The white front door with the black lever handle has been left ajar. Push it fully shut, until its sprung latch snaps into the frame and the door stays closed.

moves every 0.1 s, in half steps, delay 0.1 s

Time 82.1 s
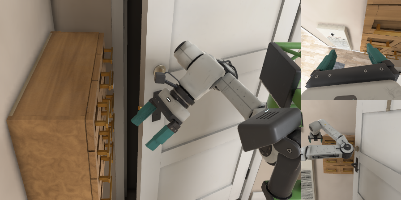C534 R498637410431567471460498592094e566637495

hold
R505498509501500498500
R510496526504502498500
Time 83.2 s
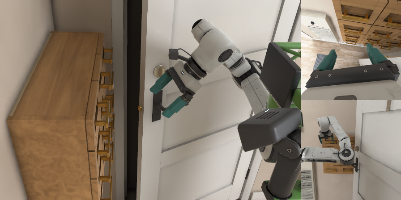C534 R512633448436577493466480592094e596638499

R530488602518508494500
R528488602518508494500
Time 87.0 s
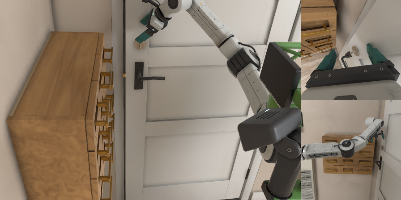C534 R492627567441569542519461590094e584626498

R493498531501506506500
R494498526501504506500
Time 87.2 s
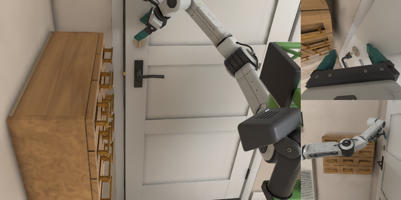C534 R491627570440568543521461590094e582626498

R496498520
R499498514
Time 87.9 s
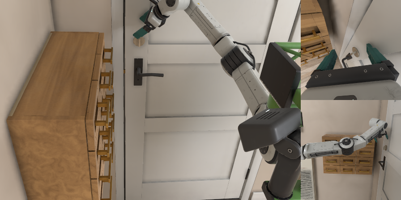C534 R491627573440567544523462589093e580625498

R496498530
R496498543
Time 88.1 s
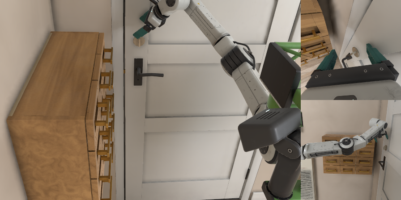C534 R491626574440567543523463590090e579624497

R497500510
R499500463
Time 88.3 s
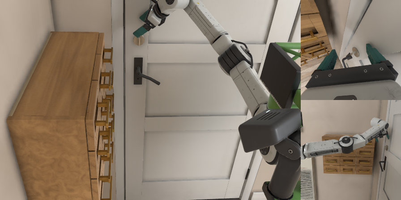C534 R491627577440567544524462589094e578623497

R506500417e561540511
R508500398e563540508
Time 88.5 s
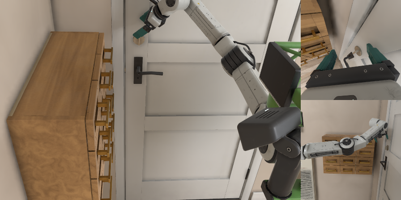C534 R491626568440566544523461589094e584627498

R510502392
R509500394
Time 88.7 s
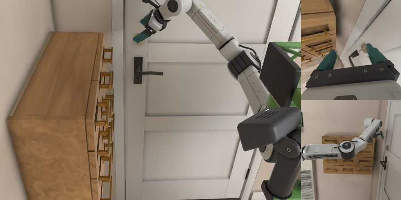C534 R492627557440566545523461589094e591631499

R507500405
R505502424
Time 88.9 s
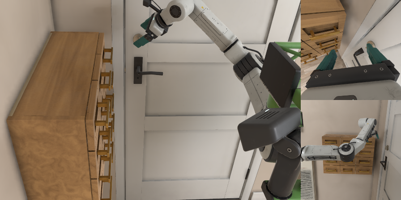C534 R493627545440566545523461589094e595632499

R503502448
R503502474
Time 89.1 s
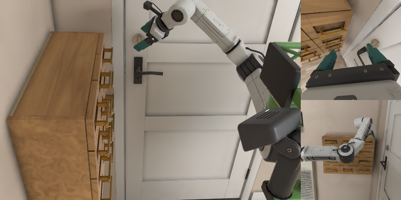C534 R493627540440566545523461589094e597632499

hold
R501500498
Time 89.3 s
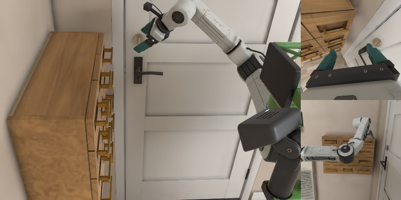C534 R493627540440566544523461589094e597632499

hold
hold
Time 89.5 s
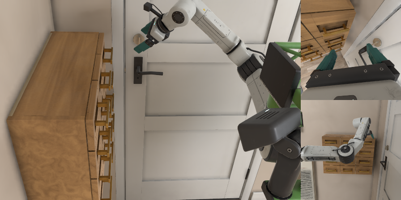C534 R493627540440566544523461589094e597632499

hold
hold
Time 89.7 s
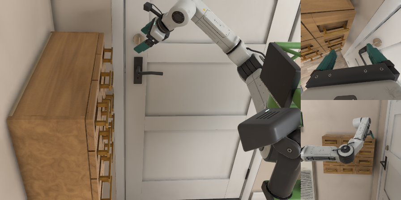C534 R493627540440566544523461589094e597632499

hold
hold
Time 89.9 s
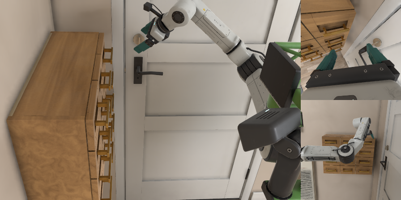C534 R493627540440566544523461589094e597632499

hold
